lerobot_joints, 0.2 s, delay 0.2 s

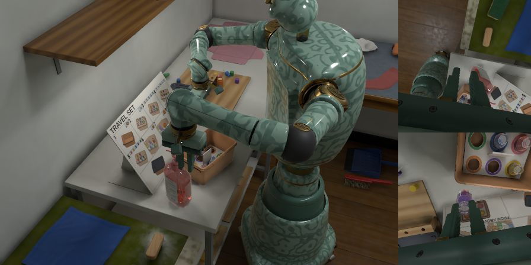R joints 84 35 -81 120 121 -119 153, 392 -116 959, -1 0 -100, 49 87 0, 16. L joints 125 55 -106 92 -115 120 -127, 497 342 1116, -1 0 -100, 86 -52 -1, 18. Torso joints 321. Base. Camera 559 1159 1898, -10 -77 -63, -99 14 -2
{"right_j1.pos": 83.7, "right_j2.pos": 35.2, "right_j3.pos": -80.9, "right_j4.pos": 120.1, "right_j5.pos": 121.4, "right_j6.pos": -118.9, "right_j7.pos": 153.1, "right_grip.pos": 14, "left_j1.pos": 125.1, "left_j2.pos": 55.4, "left_j3.pos": -106.2, "left_j4.pos": 92.1, "left_j5.pos": -115.0, "left_j6.pos": 119.6, "left_j7.pos": -126.5, "left_grip.pos": 17, "t1.pos": 321.3, "forward.pos": 0.0, "left.pos": 0.0, "turn_left.pos": 0.0}

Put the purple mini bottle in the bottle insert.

{"right_j1.pos": 87.0, "right_j2.pos": 20.0, "right_j3.pos": -82.5, "right_j4.pos": 109.0, "right_j5.pos": 122.3, "right_j6.pos": -118.8, "right_j7.pos": 157.4, "right_grip.pos": 0, "left_j1.pos": 125.1, "left_j2.pos": 55.4, "left_j3.pos": -106.2, "left_j4.pos": 92.1, "left_j5.pos": -114.9, "left_j6.pos": 119.6, "left_j7.pos": -126.5, "left_grip.pos": 17, "t1.pos": 321.3, "forward.pos": 0.2, "left.pos": -0.2, "turn_left.pos": 0.0}
